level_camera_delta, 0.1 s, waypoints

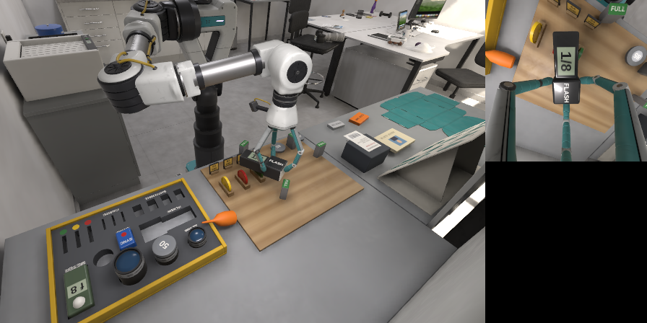R 118 479 546, 1 100 0, 86 -1 51, 61, tips 0 -37 198, 32 19 199, -30 18 199. Base. Camera 598, 3 65 76, 100 -5 0

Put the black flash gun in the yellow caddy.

R419499455501560501485t500524494i470479490m530481490 B500499500
